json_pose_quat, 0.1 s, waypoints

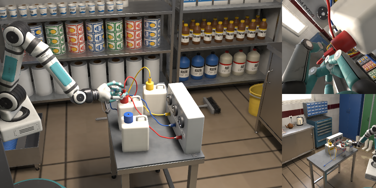R 590 -214 225, 99 -3 -14, 3 100 6, 37, tips 0 -27 146, -15 4 116, 16 21 147, -15 21 147, 21 8 90. Base. Camera -87 -1579 1071, 43 75 -49, 86 -50 -1
{"arm": {"position": [0.590, -0.214, 0.225], "rotation": [0.655, 0.034, 0.755, 0.012], "gripper": 0.037, "thumb": [0.000, -0.027, 0.146], "index": [-0.015, 0.004, 0.116], "middle": [0.016, 0.021, 0.147], "ring": [-0.015, 0.021, 0.147], "little": [0.021, 0.008, 0.090]}, "base": [0.000, 0.000, 0.000]}

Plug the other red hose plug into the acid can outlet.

{"arm": {"position": [0.590, -0.212, 0.227], "rotation": [0.591, 0.061, 0.803, -0.040], "index": [-0.018, 0.006, 0.112], "middle": [0.016, 0.022, 0.147], "little": [0.020, 0.007, 0.093]}}
